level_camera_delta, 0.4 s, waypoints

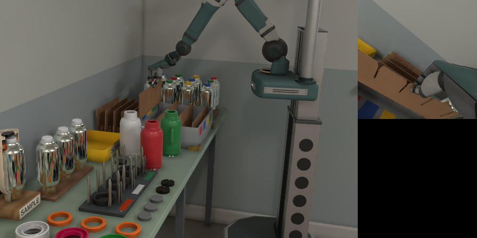R -110 468 2236, -15 99 -4, -93 -13 33, 0, tips 15 42 124, 16 54 125, 7 45 62. Base. Camera 689, 1 27 96, 100 -4 0

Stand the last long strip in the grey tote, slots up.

R500504500501501501501t504531483i506470483m500500500 B500500500
